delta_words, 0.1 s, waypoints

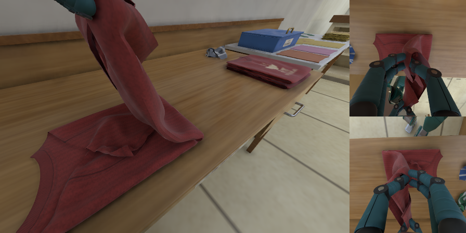R -69 -11 137, 1 100 0, -80 1 -60, 0, tips 0 -5 146, 12 9 146, -12 9 146. L -169 -13 283, 0 100 0, 82 0 57, 0, tips 0 5 146, 12 -12 147, -12 -10 146. Base. Head 0 42. Camera 1051, 0 67 74, 100 0 0

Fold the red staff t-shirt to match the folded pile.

R right 2 up 1 tipleft 1t500528482i500479489m500479489 L right 1 down 1 away 3 tipaway 0t500470481i500523489m500522490 B497504500
